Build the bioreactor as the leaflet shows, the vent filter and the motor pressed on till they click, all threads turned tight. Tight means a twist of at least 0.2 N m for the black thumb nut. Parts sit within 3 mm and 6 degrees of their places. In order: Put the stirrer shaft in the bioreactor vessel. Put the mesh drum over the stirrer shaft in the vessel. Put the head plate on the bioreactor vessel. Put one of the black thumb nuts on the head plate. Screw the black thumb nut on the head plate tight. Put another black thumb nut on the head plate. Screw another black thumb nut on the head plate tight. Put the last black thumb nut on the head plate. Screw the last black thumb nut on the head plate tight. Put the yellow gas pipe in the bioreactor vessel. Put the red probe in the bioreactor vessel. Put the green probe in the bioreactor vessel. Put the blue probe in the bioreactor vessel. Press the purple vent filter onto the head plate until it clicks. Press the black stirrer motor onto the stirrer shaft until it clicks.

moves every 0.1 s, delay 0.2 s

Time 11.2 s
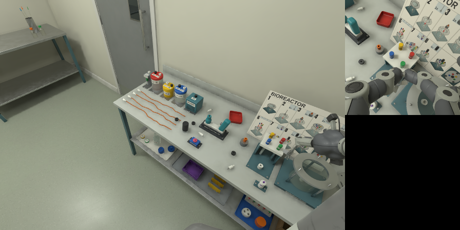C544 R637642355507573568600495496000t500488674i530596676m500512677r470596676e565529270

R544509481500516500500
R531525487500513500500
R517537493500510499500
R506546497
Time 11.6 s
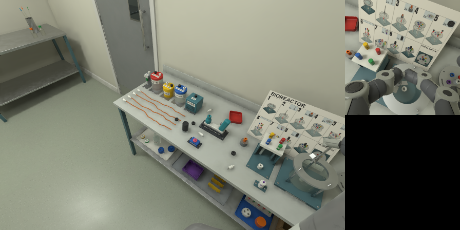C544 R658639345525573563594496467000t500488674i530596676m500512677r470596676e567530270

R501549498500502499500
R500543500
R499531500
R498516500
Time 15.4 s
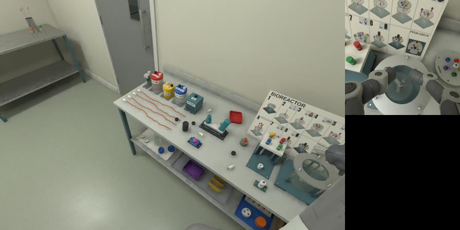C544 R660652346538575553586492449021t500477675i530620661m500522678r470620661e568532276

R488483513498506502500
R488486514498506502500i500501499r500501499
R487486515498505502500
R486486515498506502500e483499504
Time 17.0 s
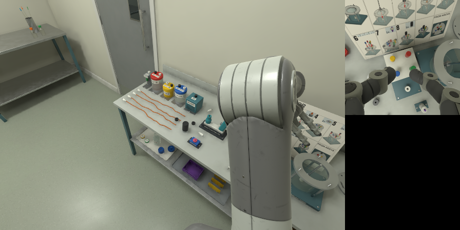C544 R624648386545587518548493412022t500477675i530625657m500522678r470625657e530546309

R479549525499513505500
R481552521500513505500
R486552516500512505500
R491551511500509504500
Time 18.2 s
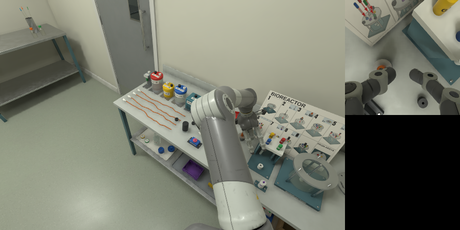C544 R607695404535594498509494401022t500477675i530625657m500522678r470625657e527585338

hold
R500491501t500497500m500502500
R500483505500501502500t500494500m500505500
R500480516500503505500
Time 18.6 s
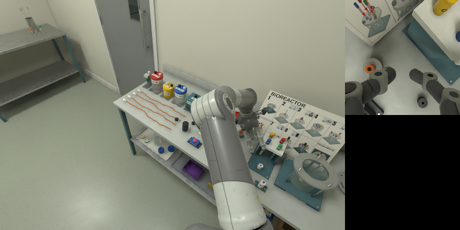C544 R607695404534594498510494401022t500477675i530625657m500522678r470625657e527585338

R500484526499504508500
R500495531499504510500
R500506529500504510500
R501517520500504508500
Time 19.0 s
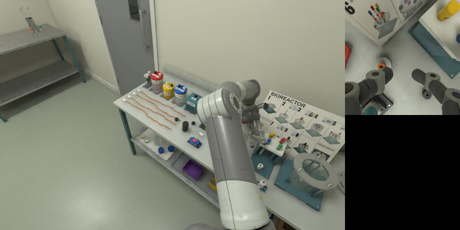C544 R607687411528596496506494400031t500472676i530625657m500526678r470625657e533585339

R501523511500503507500
R500517504
hold
hold
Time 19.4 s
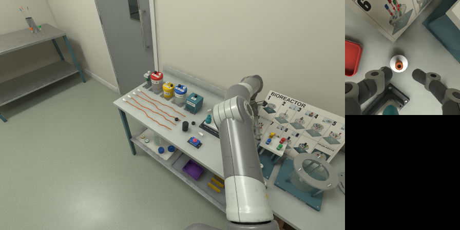C544 R607693420515599494501494400032t500471676i530625657m500527678r470625657e546596344

hold
hold
R500507501
R500515501
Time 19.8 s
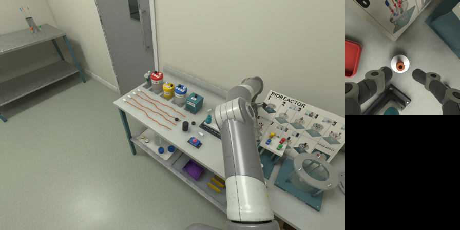C544 R607695420514599494501494400032t500471676i530625657m500527678r470625657e547597344

R500520500
R500520500
R500516500
R500511500
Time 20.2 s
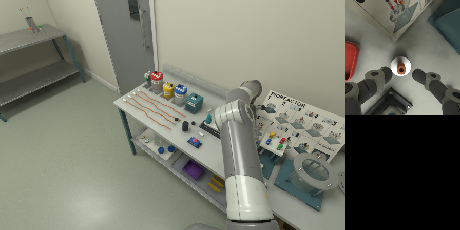C544 R607701420514599494501494400032t500471676i530625657m500527678r470625657e547600345

R500505500
hold
hold
hold
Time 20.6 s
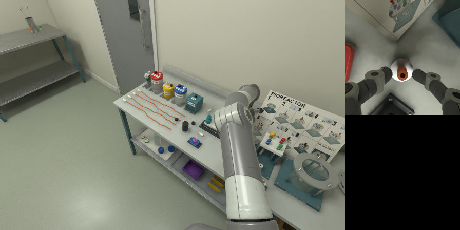C544 R607706420514599495501494400032t500471676i530625657m500527678r470625657e548603345

R500500499t500508500m500491500
R501501499t500511500m500488500
Rt500511500
Rt500504500
Rt500499500m500498499
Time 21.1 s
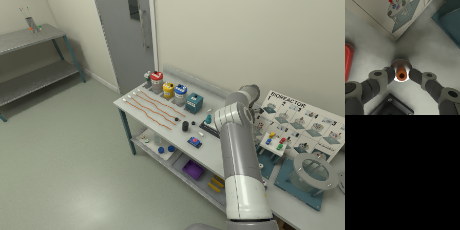C544 R607706420514599495501494400015t500479676i530625657m500517678r470625657e548603345

Rt500510496i500496503m500482492r500496503
Rt500520491i500493506m500468483r500493506
Rt500525488i500492506m500464480r500492506
Ri500492506r500492506
Rt500525488i500492506m500464480r500492506
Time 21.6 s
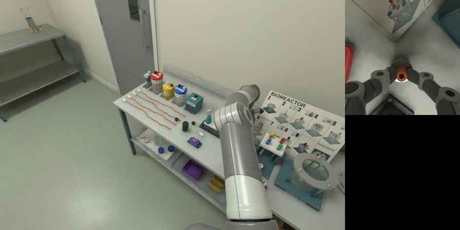C544 R607706420514599495501494400011t500480675i530621659m500515677r470621659e548603345

Ri500508494r500508494
Ri500511491r500511491
Ri500511491r500511491
hold
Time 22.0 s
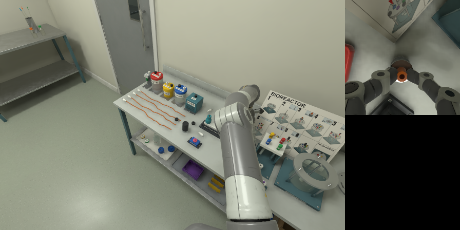C544 R607706420514599495501494400011t500481675i530615665m500515677r470615665e548603345

hold
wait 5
R500497500
R500492500
R500481500
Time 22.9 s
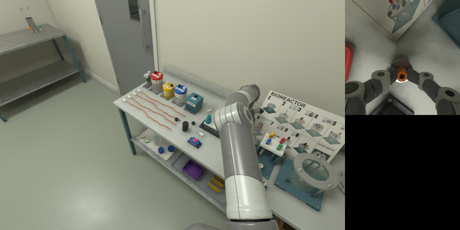C544 R607706420514599495501494400011t500481675i530626655m500515677r470626655e548603345

R500469499
R501455497
R503445495
R506440492
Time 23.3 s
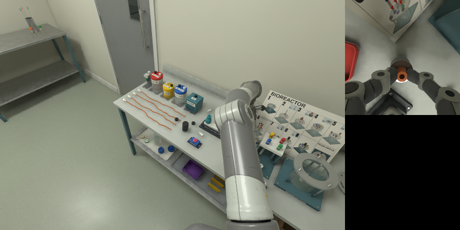C544 R607696420514599495501495400011t500481675i530626656m500515677r470626656e546595343

R509440489
R512441484500501501500
R516443479
R520448473499500500500
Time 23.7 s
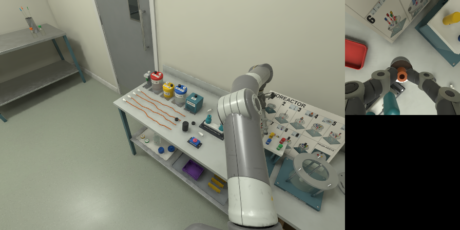C544 R609673417515599495501495400011t500481675i530626656m500515677r470626656e546584339

R524453468
R528460463
R532467458
R535476454
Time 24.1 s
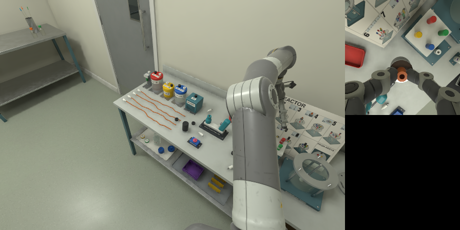C544 R618649405514599495501495400010t500481675i530626656m500515677r470626656e547569331

R536484452
R537492451
R537498451
R537505451
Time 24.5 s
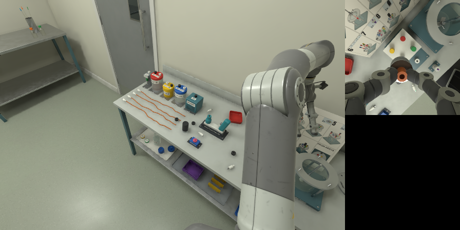C544 R633638385514599495501495400010t500481675i530626656m500515677r470626656e551557322

R537511451
R536517453
R534521456
R528525462
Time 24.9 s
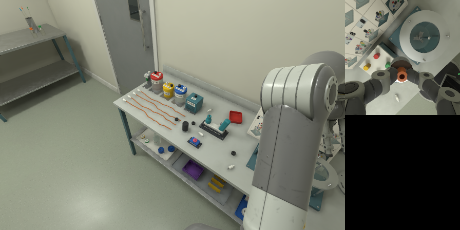C544 R651641361514599495501495400010t500481675i530626656m500515677r470626656e560551314

R521526471
R512525483
R505521494
R501512499
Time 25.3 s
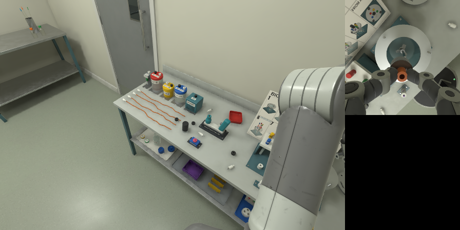C544 R663652345514599495501495400010t500481675i530626656m500515677r470626656e566553314

hold
hold
hold
R500504500
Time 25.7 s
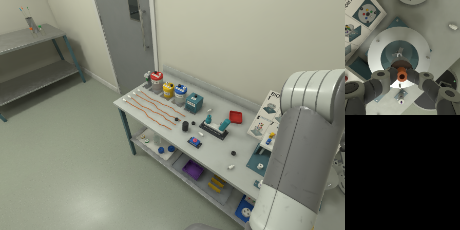C544 R663657344514599495501495400010t500481675i530626656m500515677r470626656e567554315

R500507500
R500507500
R500506500
R500506500
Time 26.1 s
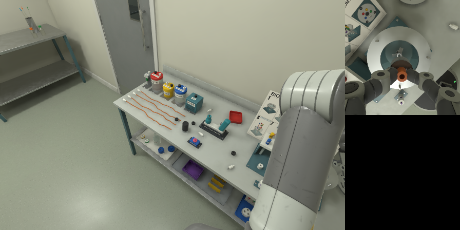C544 R663658344514599495501495400010t500481675i530626656m500515677r470626656e567554315

R500507500
R500510500
R500514500
R500519500
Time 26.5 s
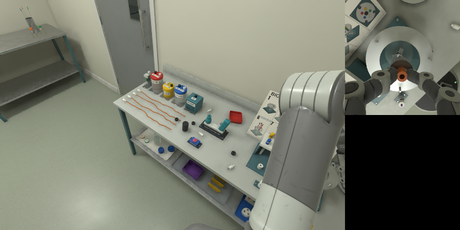C544 R663661344514599495501495400010t500481675i530626656m500515677r470626656e568555316

R500523500
R500526499
R500528500
R500527500
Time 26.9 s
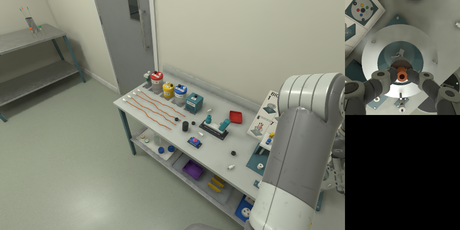C544 R663670344514599495501494400010t500481675i530626656m500515677r470626656e570558319

R500524500
R500518500
R499513500
R499508500
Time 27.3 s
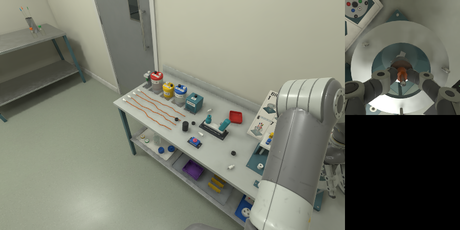C544 R663682344514599495501494400010t500481675i530626656m500515677r470626656e572564322

R500504499
hold
R500500500
hold
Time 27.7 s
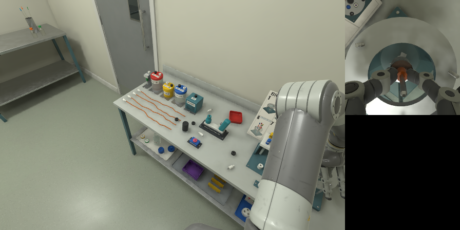C544 R663686344514599495501494400010t500481675i530626656m500515677r470626656e573565323

hold
R500499500t500519492m500472486
Rt500506498m500490497
R500498500t500499500m500501500
R500496500t500498500m500502500
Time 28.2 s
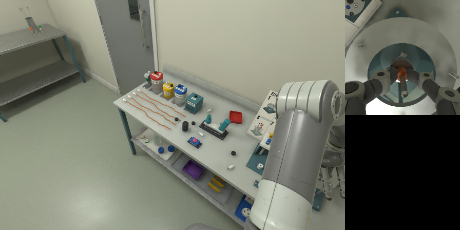C544 R663686344514599495501495400011t500481675i530626656m500515677r470626656e573565323

R500489500t500497499m500502499
R500479500t500496499m500503499
R500468500t500497500
R500462500m500504501
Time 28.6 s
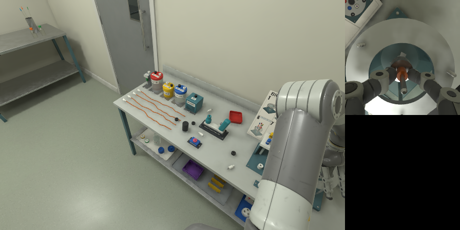C544 R663683344514599495501495400016t500478675i530626656m500518678r470626656e572564323

R502465498t500499501i500499501m500504501r500499501
R505473497499501499500t500499501
R517483491499502497500
R529491485500503496500
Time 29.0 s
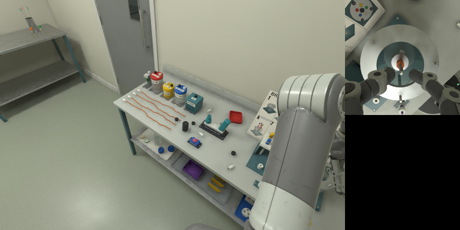C544 R664668344514599495501495400023t500476675i530626656m500522678r470626656e569558318

R541499477500505494500
R548506473500506492500
R550512473500507491500
R550516473499508490500
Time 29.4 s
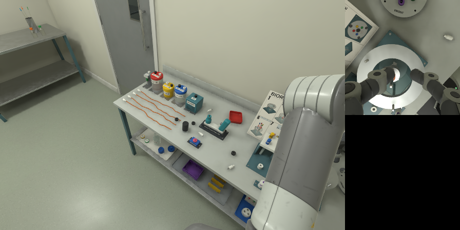C544 R676663338520598493495494400025t500475676i530625656m500523678r470625656e573559318

R549520473499508489500
R548523474499508489500
R546527474498508489500
R544532475498507490500
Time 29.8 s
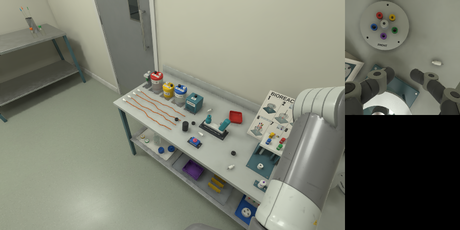C544 R698670325533594489483494402025t500475676i530625656m500523678r470625656e585568320

R539537479498506491500
R532540483498505491500
R520537490499504493500
R509530496499503495500
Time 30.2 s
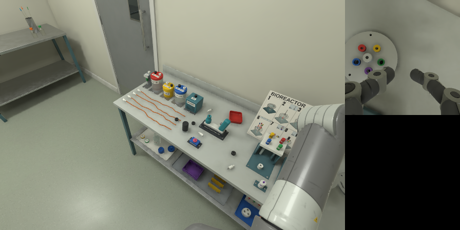C544 R719686313544588481470494405025t500475676i530625656m500523678r470625656e599589323

R503517498
hold
hold
hold
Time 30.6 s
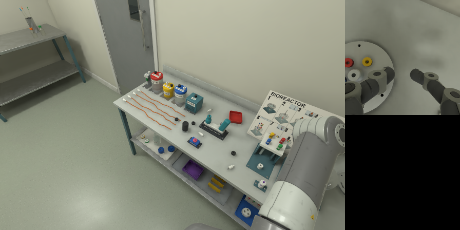C544 R724696311548585478467494406025t500475676i530625656m500523678r470625656e600596325

hold
hold
B504500500
B517500500
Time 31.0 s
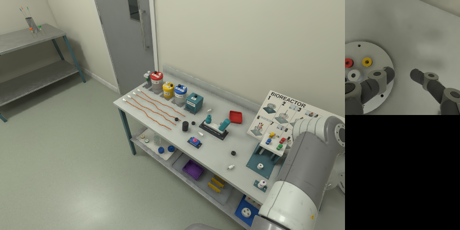C544 R724696311549585478467495406025t500475676i530625656m500523678r470625656e600596325

B532500500
B543500500
B547500500
B542500500
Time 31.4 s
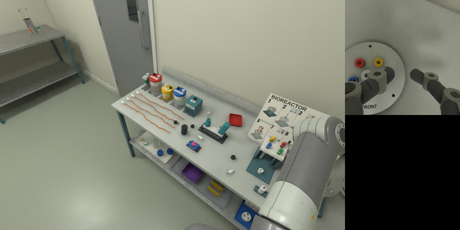C544 R724696311549585478467495406025t500475676i530625656m500523678r470625656e600596322

B530500500
B513500500
hold
hold
